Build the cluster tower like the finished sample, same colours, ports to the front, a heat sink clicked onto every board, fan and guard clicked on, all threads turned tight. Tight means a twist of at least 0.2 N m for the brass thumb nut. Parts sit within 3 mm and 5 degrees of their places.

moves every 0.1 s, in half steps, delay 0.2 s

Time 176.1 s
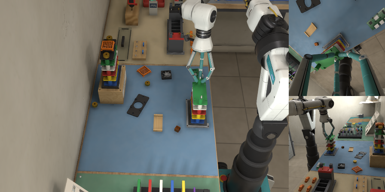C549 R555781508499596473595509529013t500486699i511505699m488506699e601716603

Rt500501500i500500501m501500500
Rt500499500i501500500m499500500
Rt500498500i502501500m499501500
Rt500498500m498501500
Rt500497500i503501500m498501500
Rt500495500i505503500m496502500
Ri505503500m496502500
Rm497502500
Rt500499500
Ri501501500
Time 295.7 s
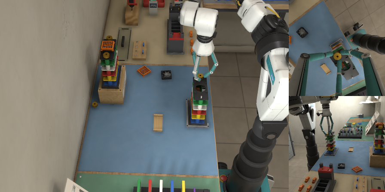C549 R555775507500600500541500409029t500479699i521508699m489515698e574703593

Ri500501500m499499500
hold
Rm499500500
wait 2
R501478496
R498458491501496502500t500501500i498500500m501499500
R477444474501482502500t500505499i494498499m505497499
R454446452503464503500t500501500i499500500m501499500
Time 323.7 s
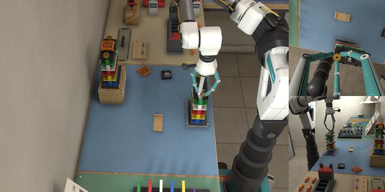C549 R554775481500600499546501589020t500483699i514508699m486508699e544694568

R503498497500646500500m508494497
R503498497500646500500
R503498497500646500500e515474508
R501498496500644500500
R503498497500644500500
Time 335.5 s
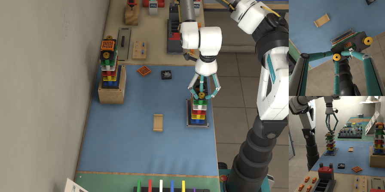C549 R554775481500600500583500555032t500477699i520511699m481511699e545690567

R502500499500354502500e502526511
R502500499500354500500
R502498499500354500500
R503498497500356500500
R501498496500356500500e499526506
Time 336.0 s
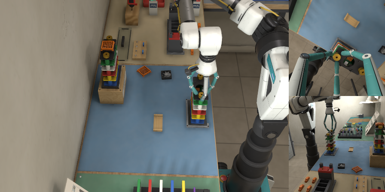C549 R554775481500600500492500600032t500477699i520511699m481511699e544695568

R502498499500356500500
R503498497500354500500
R502498499500354500500e501524504
R500498498500354500500
R500498498500356502500
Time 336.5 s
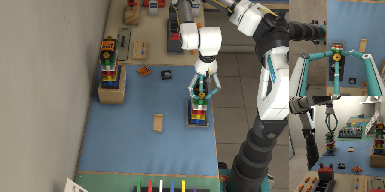C549 R554775481501600500409501541032t500477699i520511699m481511699e542701568

R503498497500356500500e500524508
R503498497500356500500
R503498497500356500500e501520504
R503498497500354500500
R503498497500380500500t500505500i496498500m504498500
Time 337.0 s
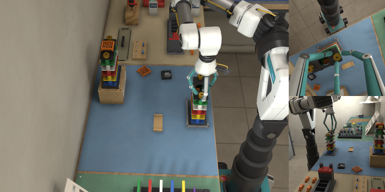C549 R554775481500600500420500441032t500477699i520511699m481511699e541706568

R502498499502426500500
Rt500505500i496498500
R503498497500492502500t500501500i499499500m501500500
Rt500504498i494496498m506497498
Rt500508498i490494497m509495497
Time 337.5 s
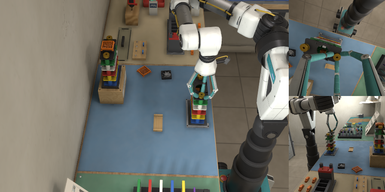C549 R554775481501600501471501404023t500482700i516509699m484509699e540709567

R501498496500516500500t500506498i493496497m508496497e508494510
R501498496500542500500t500506498i492496497m509495497
R500498498500578500500
R502498499500610500500m507495497e512486511
R502498499500632500500m507495498
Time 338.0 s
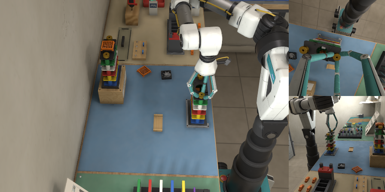C549 R554775481500600500459500409020t500483699i515507699m486509699e541708567

R503498497500642500500e512478511
R503498497500644500500
R502498499500644498500
R500498498500644500500i490498497m507493497e512480509
R500498498500646500500
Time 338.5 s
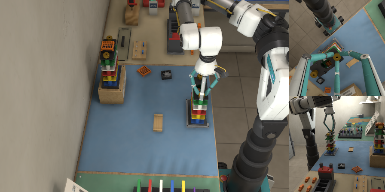C549 R554775481500600500402500482020t500484699i515507699m486509699e541704568

R502498499500646500500e514478510
R502498499500646500500t500507498
R502498499500646500500e514476510
R502498499500644500500
R502498499500644500500
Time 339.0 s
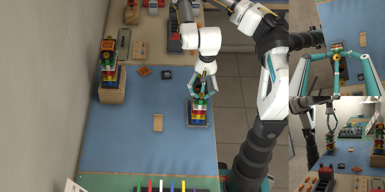C549 R554775481500600500436501577020t500483699i515508699m486508699e543700568

R502498499500644500500e513480507
R502498499500646500500
R505498497500646500500e514472503
R505498497500646500500
R503498497500646500500
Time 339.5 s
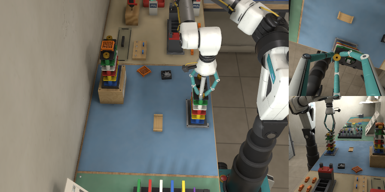C549 R553775481500600499536500593020t500484699i514508699m485508699e544695568

R503498497500646500500e512476503
R503498497500644500500t500508498i489496497m509493497
R503498497500644500500t500506499i491498498m507494498e514470501
R503498497500644500500m507494497
R503498497500646500500
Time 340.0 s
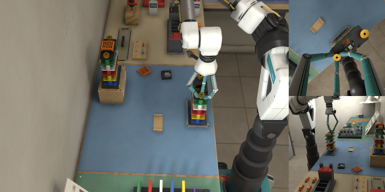C549 R554775481499600500599501513020t500484699i514508699m485508699e546689568

R503498497500646498500e514474501
R503498497500646498500
R501498496500646500500
R503498497500620500500
R501498496500574500500
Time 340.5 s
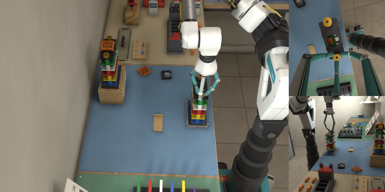C549 R554775481500600500559500420020t500483699i514508699m485508699e548682566

hold
R501498496500508500500
hold
hold
hold
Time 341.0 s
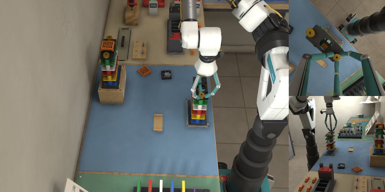C549 R554775481500600500520500402020t500483699i514508699m485508699e549680565

Rt500503499i496499499m504497499
Rt500500499i499500500m500500501
Rt500499500i501501500m499500500
Rt500499500i501501500m499501500
Rt500498500i502501499m498501499
Rt500497500i502502500m497502500
Ri502502500m498501500
Rt500498500i502502500m499501500
R502498499500486500500i502501500m499501500
R502498499500460500500e504508509
R502498499500424500500
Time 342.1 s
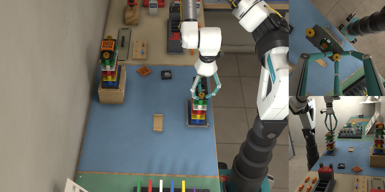C549 R554775480500600500520500402030t500478699i518511699m481510699e548680565

R502500499500394500500
R502500499500374500500e498530516
R502500499502364500500m500501501
R503498497500360502500
R503498497500360502500
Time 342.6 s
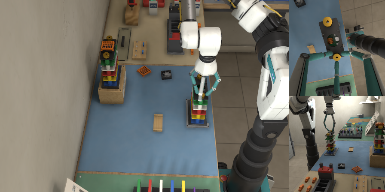C549 R554775481500600500575500434032t500478699i519511699m481511699e548683567

R503498497500360500500e498528516
R502498499500362500500
R501498496500362500500
R503498497500360500500
R502498499500360502500e500530510
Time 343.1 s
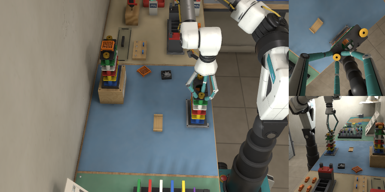C549 R554775481500600500595500530032t500478699i519511699m480512700e546689567

R502498499500360502500
R502498499500360502500e503522513
R502500499500360500500
R500498498500360500500
R501500496500362500500e500526510
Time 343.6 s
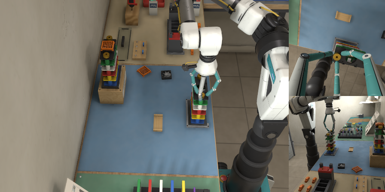C549 R554775481500600499523501597032t500478699i519511699m480512700e544695568

R501498496500362500500
R503498497502360500500
R503498497500360500500e501520506
R503498497500360500500
R502498499500360500500
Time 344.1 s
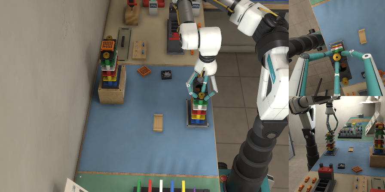C549 R554775481500600500429500571032t500478699i519511699m480512700e543700568

R502498499500360502500
R502500499500360500500e502522509
R500498498500360500500
R503498497500386500500t500504501i497498501m505497500
R503498497500428500500
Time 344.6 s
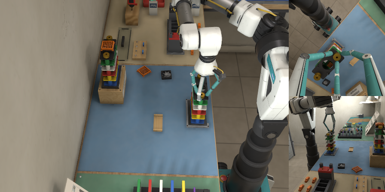C549 R554775481500600500403500476032t500478699i519511699m480512700e542704568

Rt500505500i496498500m505497500
Ri497498499m503498499
Rt500507497i491495496m509494496
Rt500510496i487492495m514491494
R503498497500514500500i487492495m514491494
R503498497500540500500t500509497
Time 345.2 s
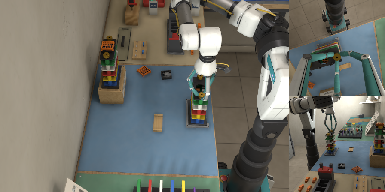C549 R554775481500600500421500438021t500484699i515509699m485509700e541706568

R503498497500572500500e510486509
R503498497500600500500
R503498497500618500500
R503498497500628500500
R503498497500630500500e512480509
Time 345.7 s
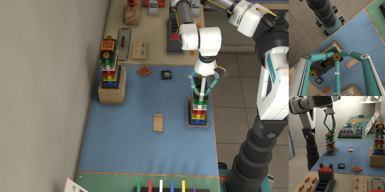C549 R554775481500600500405500468020t500484699i515508699m486509699e542705568

R503496497500632500500
R503496497500632500500i487493496m513490495
R503498497500632500500
R503498497500632500500t500511496i485492494m515489494e512480509
R503498497502630500500t500510497i487493495m512490495
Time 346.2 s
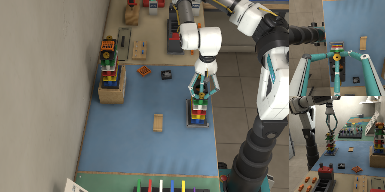C549 R554775481500600499425501566020t500484699i515508699m486509699e543701568

R501498496500630500500
R502498499500632500500t500509497
R500498498500632500500e514480510
R502496499500632500500
R501496496500608500500
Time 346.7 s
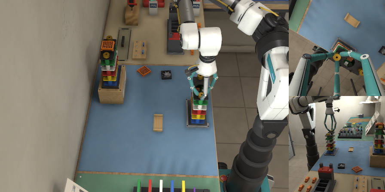C549 R554775481500600499511501599020t500484698i514508699m486509699e544697568

R501496496500568500500
hold
hold
Rt500512497i485494495m514489494
Rt500513496i482493494m516487493
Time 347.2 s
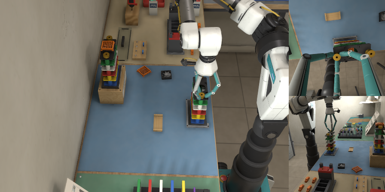C549 R554775481500600499564500577020t500484698i515508699m486509699e545693568

R502498499500516500500t500521492i473487488m526481487
R502498499500544500500t500525490i468483485m531479484
R503498497500570500500e510486502
R503496497502584500500i468483485m530478484
R503496497502588500500
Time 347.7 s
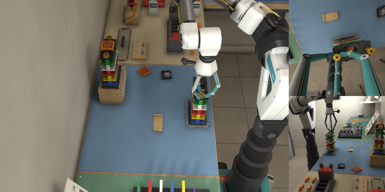C549 R554775481500600499571500571018t500485698i514508698m487509699e545693568

R503496497500588500500m529477484
R501496496500588500500
R501496496500590500500e511482505
R501496496500574500500i467485484m528476484
R501496496500546500500i465486483m527476484
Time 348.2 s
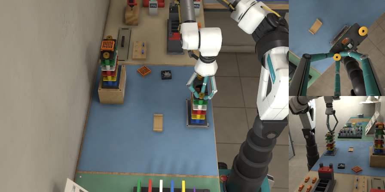C549 R554775480500600500600500509018t500485698i515507699m488510699e545689567

R502498499500520500500i463488483m526478485
hold
hold
Ri462489484m525478486
R502496499500516500500t500526490i458487481m528477484
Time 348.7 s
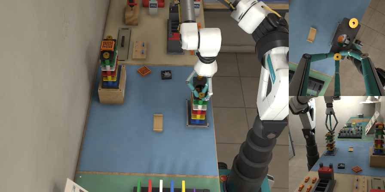C549 R553775480500600500598500483018t500485698i517506699m489508698e546687567

R502496499500544500500t500526489i458487480m528476483
R500496498500570500500
R500496498502582500500i458488481
R500496498502586500500e510480502
R500496498500588500500
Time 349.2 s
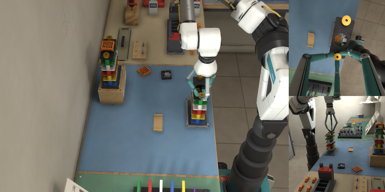C549 R553775480500600500591500458017t500486698i517506699m489507698e546686567

R500496498500574502500t501525490i457489480m528476484
R502496499500546502500t501525490i455491480m526475484
Rt501525490i454493480m525474485
hold
Rt501525490i452495480m524473485
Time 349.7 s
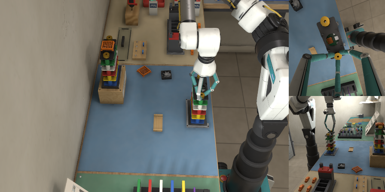C549 R553775480500600500560500420018t500486697i519504699m491509698e547683566

R505496497500502500500
R505496497500512500500t501524490i452496479m523472484
R505496497500532500500t501524490i451496479
R502496499500550500500t501524490i451497479
R502496499500560500500t501524491
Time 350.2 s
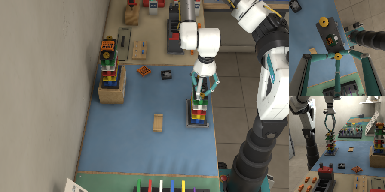C549 R553775480500600500558500419017t500486697i519505699m491508698e547683566

R502496499500552500500t502524491i450498479m523472485e513486505
R503496497500534500500t502524490i450498478
Rt502523490i449499478m523471484
Rt502523491m523470484
Rt502523491
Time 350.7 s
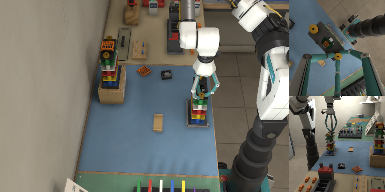C549 R552775481500600500527500404018t500487697i520504699m491509698e548680566

Rt502523491
Rt501512496i472497491m514486493
Rt500501500i500500501m501500500
Rt500499500i501501500m499500500
Rt500499500i501502500m498500500
Rt500499499i501503499
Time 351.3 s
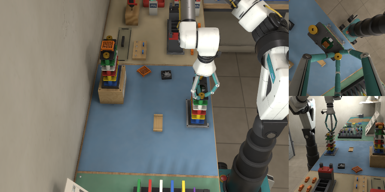C549 R552775481500600500526500404020t500485698i520503699m490510698e548680565

Rt500499499i501502500m498501500
Rt500494500i502505500m492503500
Rt500492501i501505500m492502500
Rt500495502i499504501m493501501
Ri498502500
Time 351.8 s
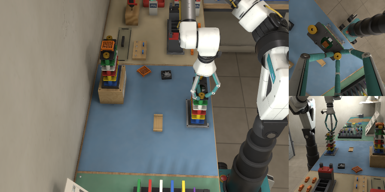C549 R553775480500600500526500403028t500480698i523507699m486511698e548680565

Ri499501500
hold
Ri500501500
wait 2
R502478499
R501458502t500497500i502501500m497501500
R492438525500492502500t500492500i507504500m492504500
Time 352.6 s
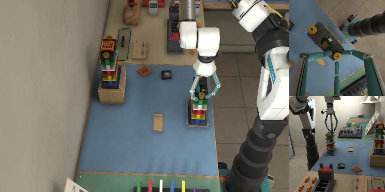C549 R553775480500600500526500403036t500475700i522512699m479512699e548680565

R481436553502482500500t500487500i511507500m488507500
R467456587500470500500t500487500i512507500m488507500
R456482607500462500500
R453510618500454500500
R453526618502450500500
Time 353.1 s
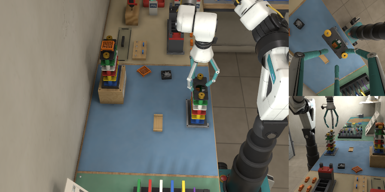C549 R549764490500600500537500407067t500460700i534520699m466520699e558680575

R454538614502444500500e591572574
R455544610503442503500
R455550609501438502500
R457554609501436502500
R458562607502434500500
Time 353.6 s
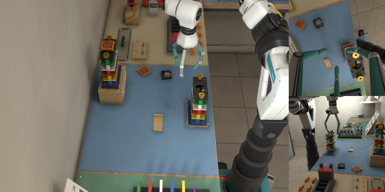C549 R538771516500600499569499428070t500458700i536521699m464521699e577696593

R459568603502436500500
R460574597501438502500
R461578593501442502500
R464586588501446502500e540528512
R468594581501450502500
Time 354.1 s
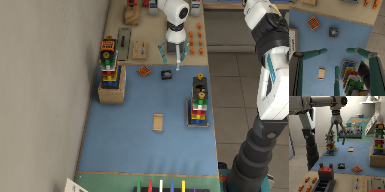C549 R529786538500600499594499466070t500458700i536521699m464521699e591708600

R471600567501454502500
R479602553501460502500
R486588534501472502500
R494568517501484502500
R499538504
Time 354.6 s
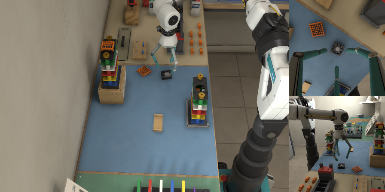C549 R523807554500600499600500500070t500458700i536521699m464521699e596714602

hold
hold
hold
R503508497
R503520497500498498500
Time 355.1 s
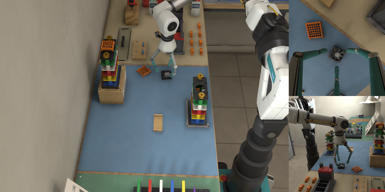C549 R522814556499600500600501505070t500458700i536521699m464521699e595715602

R503530497
R503530497
R503520497502500500500
hold
R503500497
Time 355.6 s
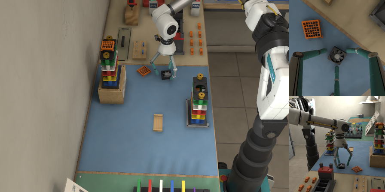C549 R522819556500600500600500505070t500458700i536521699m464521699e593716601

hold
hold
Rt500506500i495497500m505497500
Rt500511500i490494500m510495500
Rt500512500i490494500m510494500
Rt500501500i499500500m501500500
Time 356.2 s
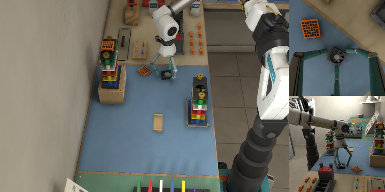C549 R523820556500600500600500505063t500462700i533519700m467519699e592716601

Rt500501499i495498499m505498499
Rt500506498i489495497m511494497
Rt500509497i486493496m514493496
hold
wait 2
R501478496
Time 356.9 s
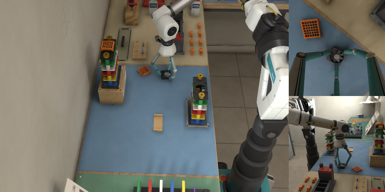C549 R523820556500600500600500505051t500470698i529516699m471516699e592716601

R503454497
R504418491
R510394484500502500500
R515378471500504500500
R522374458
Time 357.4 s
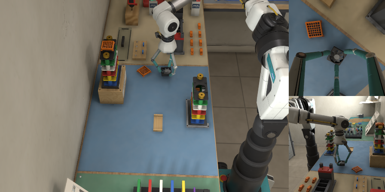C549 R523811555500600500600500505051t500470698i529516699m471516699e594716602

R530380443500504498500e504472499
R537388433500504498500e495468497
R542398420500506498500
R546408410t500506499m514495497
R553418402500506498500
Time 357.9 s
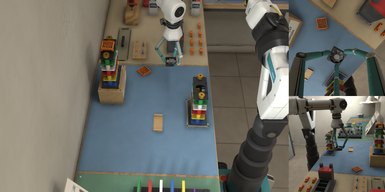C549 R528787545500600500600500502051t500470698i529516699m471516699e596711602

R556428396
R559440391500506498500e450454478
R560448387
R561460383500506498500i486495497
R564468382
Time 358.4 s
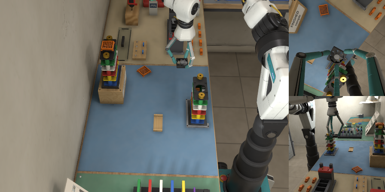C549 R539771524500600501600500498051t500470698i529515699m471516699e587702598

R563482384499504498500
R559492391498504500500e424450439
R548508413e438464448
R533516438e456478461
R519516465
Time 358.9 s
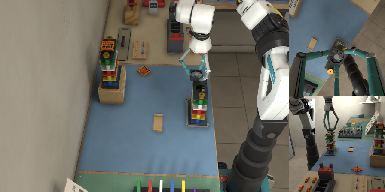C549 R551766500501600502600500495051t500470698i529516699m471516699e568689586

hold
R505502495
hold
hold
hold
